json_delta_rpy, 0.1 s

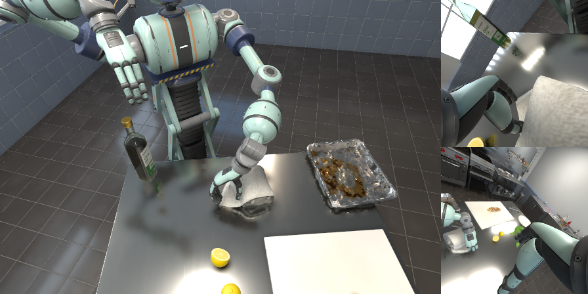R 453 -261 464, 0 0 -100, 100 0 0, 96, tips 15 -12 123, 21 106 124, 4 106 125, -13 107 122. L 614 -96 41, 32 -7 -95, 59 80 14, 47, tips 15 -16 124, 21 -77 125, 4 -78 125, -12 -78 121. Camera 1081 -341 842, -62 30 -72, 48 87 -5

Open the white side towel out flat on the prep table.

{"left": {"position": {"x": 1.6, "y": -0.1, "z": -2.8}}}
